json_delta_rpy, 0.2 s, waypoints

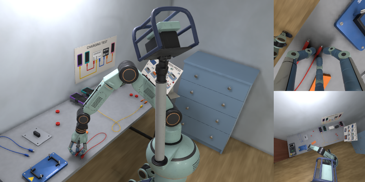R 330 395 21, 3 18 -98, 98 17 6, 24, tips 0 -20 146, 17 10 146, -17 10 147. Base. Camera -420 1078 1072, 43 -74 -51, -82 -56 11

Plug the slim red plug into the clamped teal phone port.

{"arm": {"position": {"x": 0.0, "y": 0.0, "z": -2.0}, "rotation": {"roll": 0.1, "pitch": 0.0, "yaw": 0.8}, "thumb": {"thumb_x": 0.0, "thumb_y": -0.2, "thumb_z": 0.2}, "index": {"index_x": -0.5, "index_y": 0.0, "index_z": 0.0}}, "base": {"forward": 0.0, "left": 0.6, "turn_left": 0.0}}
